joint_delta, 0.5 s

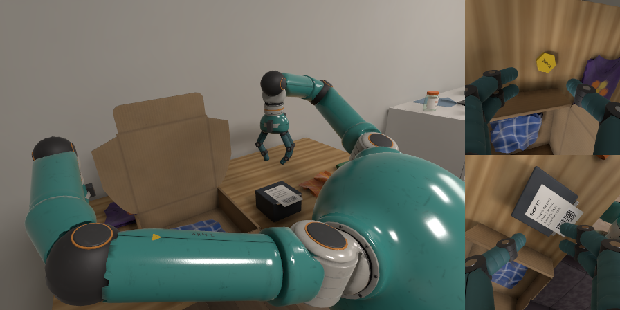R joints 138 73 -64 122 125 -103 -102, 365 -142 1008, 0 0 -100, -99 -14 0, 40, tips 0 -29 145, 12 28 146, -12 28 146. L joints 133 83 -87 77 -73 82 -3, 640 348 965, 27 -13 -95, 86 -42 31, 58, tips 0 38 145, 12 -37 146, -12 -37 147. Torso joints 324. Base. Camera -6 556 1362, 57 -73 -39, -81 -58 -9

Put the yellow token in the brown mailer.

R500500500500500500500501t500499500i500500500m500501500 L493477492480502502618506t500503500i500497500m500497500 B500500500
